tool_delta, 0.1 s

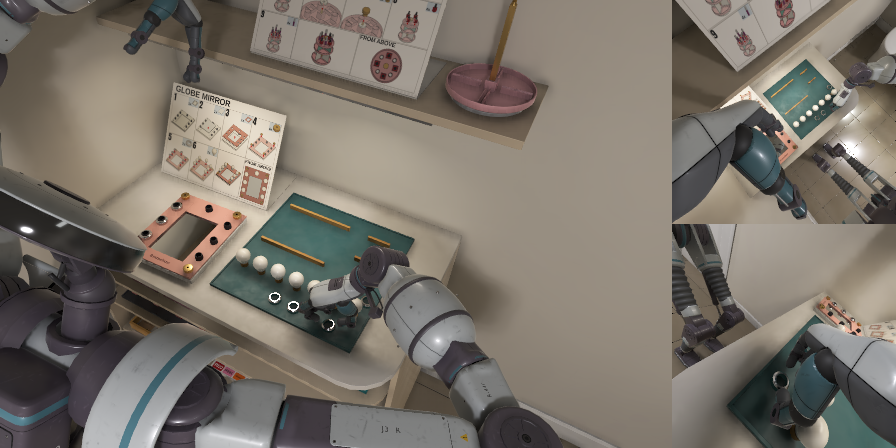R 8 997 659, 0 100 0, -98 0 21, 25, tips 24 27 133, 25 90 135, 8 54 92. L -325 429 882, -28 74 -61, -54 -65 -53, 119, tips 21 14 152, 30 -130 154, 6 -130 154. Base. Camera 1017, 2 70 71, 100 -3 0

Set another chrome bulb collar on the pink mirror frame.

R500500507500500500497t500504500i500497500m500500499 L500500500 B500500500
